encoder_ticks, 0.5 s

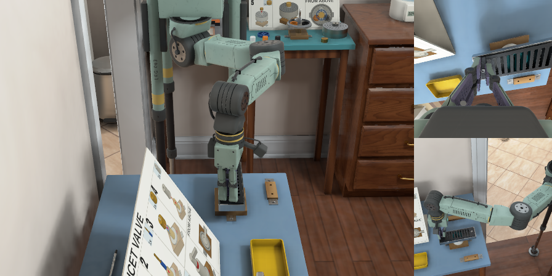R joints -46 101 87 67 -99 -97 79, 841 136 911, 1 0 -100, -99 17 -1, 8. Torso joints 618. Base. Camera 1890 156 1674, -86 -6 -51, -6 100 -1
1520,3199,3040,2805,920,948,2944,8,618,0,0,2048

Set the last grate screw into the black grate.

1507,3183,3017,2821,943,934,3653,0,618,0,0,2048
